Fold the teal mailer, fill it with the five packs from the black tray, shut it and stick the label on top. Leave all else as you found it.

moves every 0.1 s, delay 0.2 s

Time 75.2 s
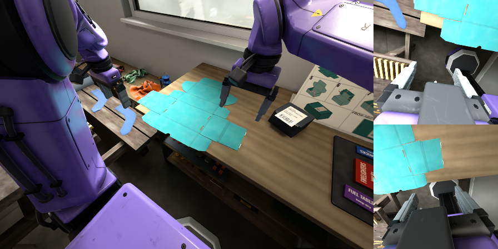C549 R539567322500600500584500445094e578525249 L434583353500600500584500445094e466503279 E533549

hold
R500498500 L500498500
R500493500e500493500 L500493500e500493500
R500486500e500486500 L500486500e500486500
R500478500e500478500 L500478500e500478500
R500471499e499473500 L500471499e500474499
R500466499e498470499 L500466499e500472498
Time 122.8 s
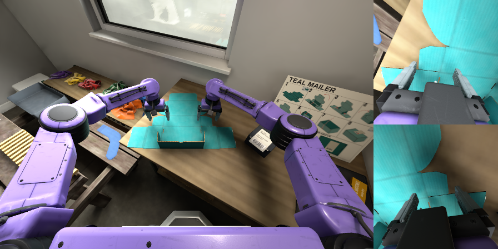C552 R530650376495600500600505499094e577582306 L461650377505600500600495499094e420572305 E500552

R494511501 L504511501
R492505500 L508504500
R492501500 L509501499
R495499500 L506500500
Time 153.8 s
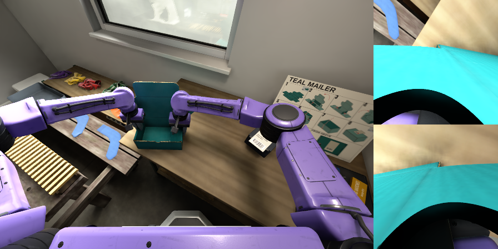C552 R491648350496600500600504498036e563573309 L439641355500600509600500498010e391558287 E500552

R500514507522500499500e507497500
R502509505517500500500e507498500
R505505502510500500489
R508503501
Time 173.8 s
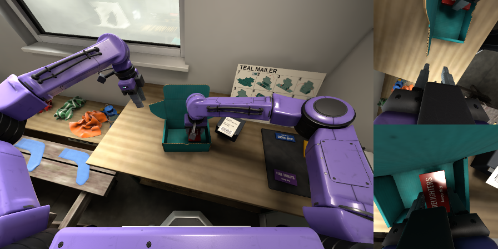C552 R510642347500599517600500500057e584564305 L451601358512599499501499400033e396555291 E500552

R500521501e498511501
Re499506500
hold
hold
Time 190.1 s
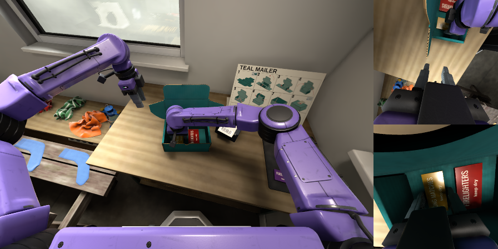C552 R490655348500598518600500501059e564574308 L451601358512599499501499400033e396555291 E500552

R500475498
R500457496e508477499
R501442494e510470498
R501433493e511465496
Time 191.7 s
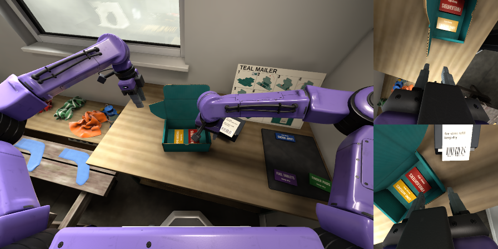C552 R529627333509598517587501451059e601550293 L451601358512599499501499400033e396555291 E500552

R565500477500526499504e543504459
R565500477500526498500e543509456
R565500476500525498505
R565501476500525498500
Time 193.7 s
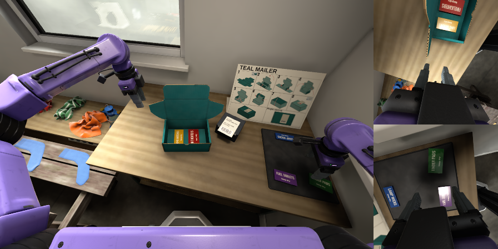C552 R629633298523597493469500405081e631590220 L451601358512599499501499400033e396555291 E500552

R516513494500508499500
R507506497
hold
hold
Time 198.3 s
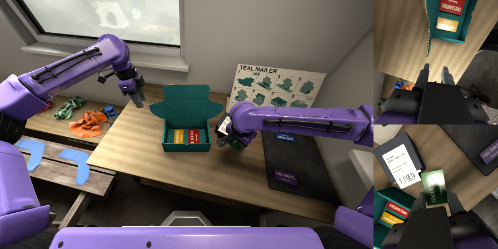C552 R550627326519597518571499430053e611551285 L451601358512599499501499400033e396555291 E500552

R432501519501474501500e454504534
R432502519500474501500e453507531
R432502518500474501500e452510528
R432502518500474501500e453511524
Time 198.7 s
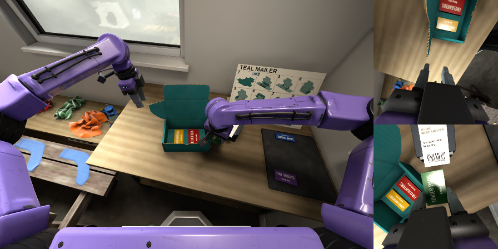C552 R531628332514597522586499449053e600551294 L451601358512599499501499400033e396555291 E500552

R432502518501474501500e453513521
R434502517501475501500e453515518
R437502516501476501500e454517515
R448501513501480501500e462515511
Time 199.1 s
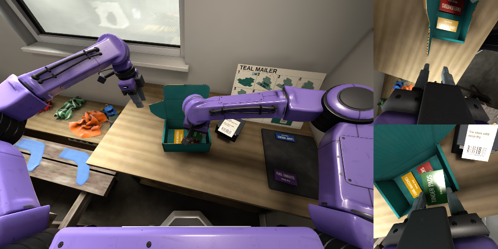C552 R507628338506597525598499478053e581555304 L451601358512599499501499400033e396555291 E500552

R464501509501486501500
R479500505
hold
R497500501500499500500
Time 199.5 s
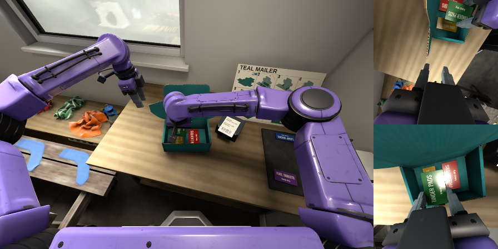C552 R492629342501597526600500499053e571559307 L451601358512599499501499400033e396555290 E500552

hold
hold
hold
R500520502
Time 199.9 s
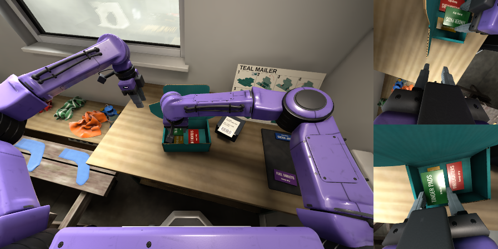C552 R490629342500597526600500501053e570559307 L451601358512599499501499400033e396555291 E500552

R500540504e495525504
R500558505
R499560506
R500549505
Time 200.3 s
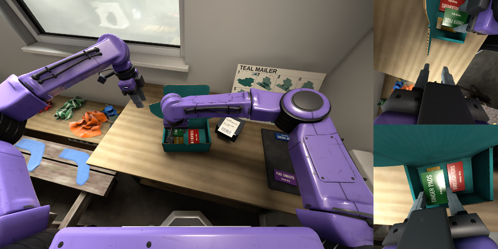C552 R490636343500597526600500500053e568565308 L451601358512599499501499400033e396555291 E500552

R500535503501499501500e497521502
R500519501
hold
hold
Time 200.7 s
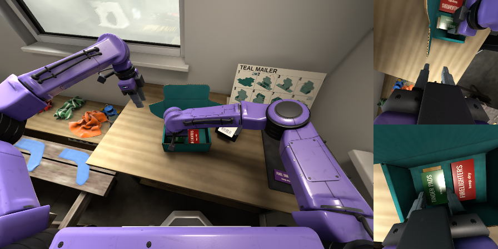C552 R490651344500597526600500501053e567572308 L451601358512599499501499400033e396555290 E500552

hold
hold
R500500500500500500514
R500500500500500500510
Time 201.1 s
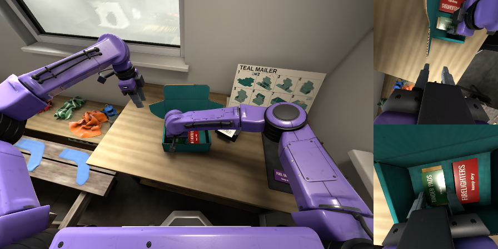C552 R490652344499597526600500501053e567573308 L451601358512599499501499400033e396555291 E500552

hold
hold
R500496499
R500489498
R501473497
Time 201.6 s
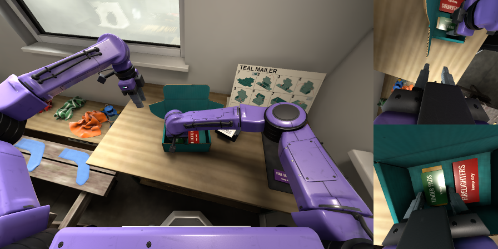C552 R490652345499597526600500501063e567573308 L451601358512599499501499400033e396555291 E500552

R501454496e508475498
R504440493e513467496
R511436491499498499500e519467494
R526447488499493499500e533472491
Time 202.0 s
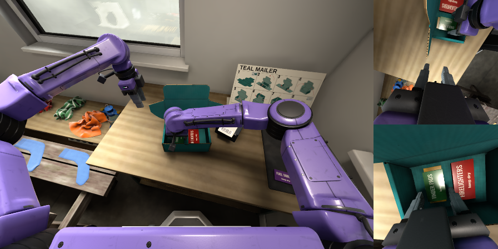C552 R490643344499596526600501501063e569566308 L451601358512599499501499400033e396555290 E500552

R545466486499488499500e551485487
R561485483498484499500e567497481
R570496482498481500500e574506474
R573500482498480499500e575510467
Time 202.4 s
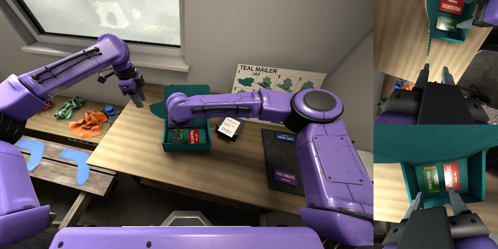C552 R499628340498597526600500509063e583559304 L452601358513599499501499400033e396555291 E500552

R574501481498480499500e574512459
R573501481498480499500e570513452
R573501480498481499500e565515446
R573501478498481499503e559516440
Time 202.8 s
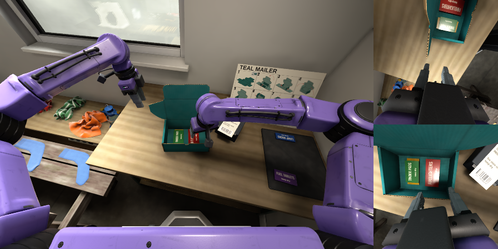C552 R521627334492597523595500530063e607563293 L451601358512599499501499400033e396555290 E500552

R572501475498480499500
R571501472498480498504
R570501470498480498500
R569501468499480498504
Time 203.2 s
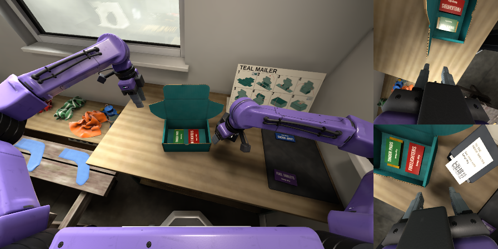C552 R544627328488597520587500550070e625568272 L451601358512599499501499400033e396555291 E500552

R569501467498480499500
R569502466498480499500
R569502466498480499500
R569503466499480498500
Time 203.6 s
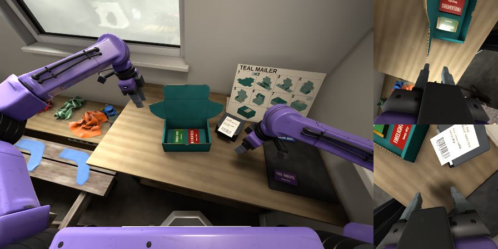C552 R566627318485598516574500568074e634572247 L451601358512599499501499400033e396555291 E500552

R569504466499480498500
R568508466499480498503e491511437
R568513467498479498500
R563522469498479498500
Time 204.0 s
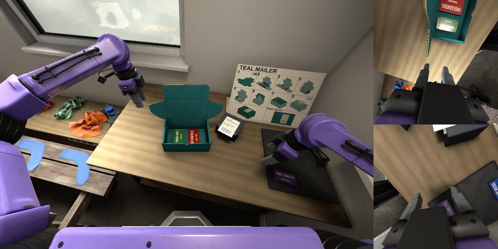C552 R588628308483598512557500582074e634577224 L451601358512599499501499400033e396555291 E500552

R556531473499480498500
R543534479499484498500
R528527486499489498500
R515516492
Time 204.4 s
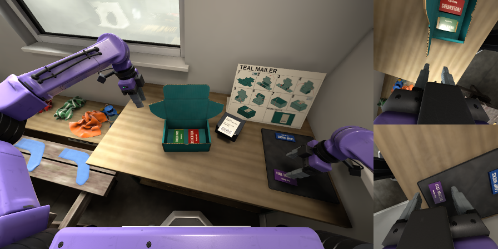C552 R607634299482598507537500593077e631579211 L451601358512599499501499400033e396555291 E500552

R506507496
hold
R501501499500500500500
hold
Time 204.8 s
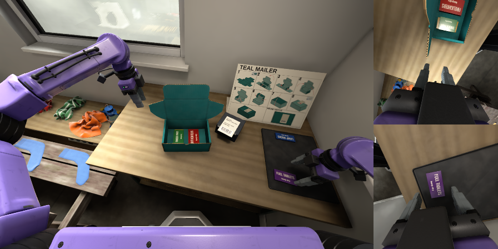C552 R612640296483598505530500595077e630580210 L451601358512599499501499400033e396555291 E500552

hold
R498521501500500500497
R495540502
R494548502
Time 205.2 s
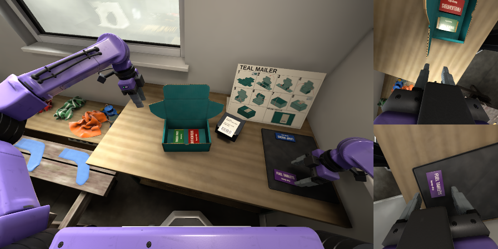C552 R613640296483598505530500595077e630580210 L451601358512599499501499400033e396555291 E500552

R494539502
R497523501
hold
hold
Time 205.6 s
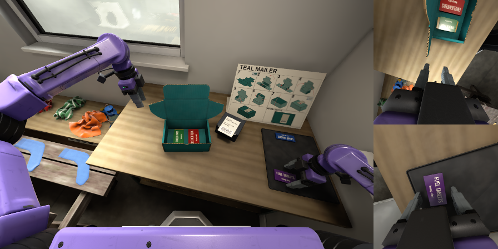C552 R611654296483598505530501595074e631580213 L451601358512599499501499400033e396555290 E500552

hold
hold
R500500500500500500468
hold
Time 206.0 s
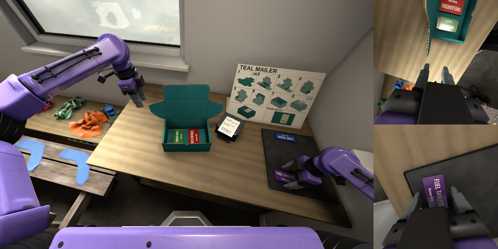C552 R611655296483598505530500595074e631580213 L451601358512599499501499400033e396555291 E500552

hold
hold
R500499500
R500496500500500500493
R501489499
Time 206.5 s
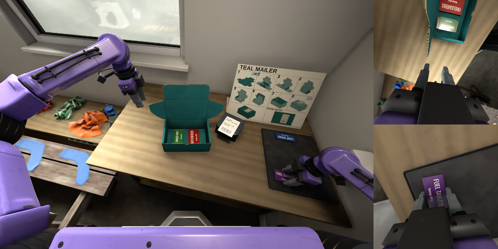C552 R611655296483598505530500595049e631580213 L451601358512599499501499400033e396555291 E500552

R504470499
R504450499500501500500
R493438505500507500500
R477438511500513500500
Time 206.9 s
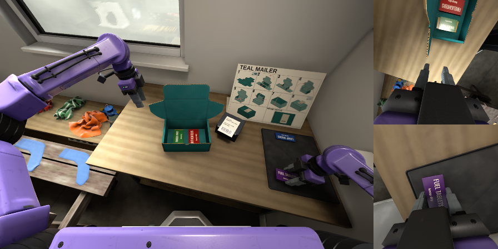C552 R612648296483598506531500595049e630580211 L451601358512599499501499400033e396555291 E500552

R459451520500519500500
R447465526499522500500
R438479530499523501500
R434488531500523501500
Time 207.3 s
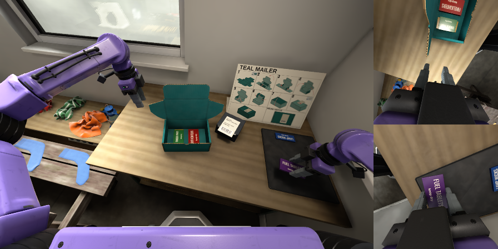C552 R602631301485599508547499588049e632577216 L451601358512599499501499400033e396555291 E500552

R432493532501522501500
R431495532501522501500
R431497532501522501500
R430498532500523501500
